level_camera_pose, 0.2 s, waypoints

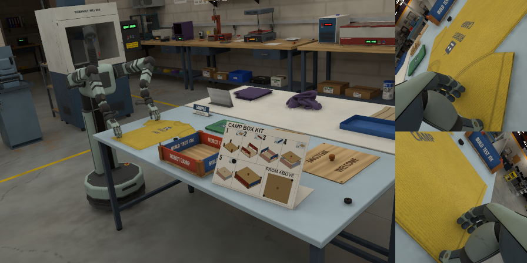R -622 793 2260, 0 100 0, 65 0 -76, 51, tips 13 8 105, 18 71 105, 4 71 105, -10 72 102. L -410 794 2553, 0 100 0, -65 0 76, 51, tips 13 -7 105, 18 -71 106, 3 -71 105, -10 -72 102. Base. Camera 1613, -3 34 94, 99 10 0
R344698815500600500565500424051t500500500i500500500m500500500r500500500 L398698888500600500435500576051t500500500i500500500m500500500r500500500 B500500500

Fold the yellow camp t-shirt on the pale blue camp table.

R345699815500600500566500424051m500501500r500501500 L398699888500600500435500576051i500500499m500501500 B500501499
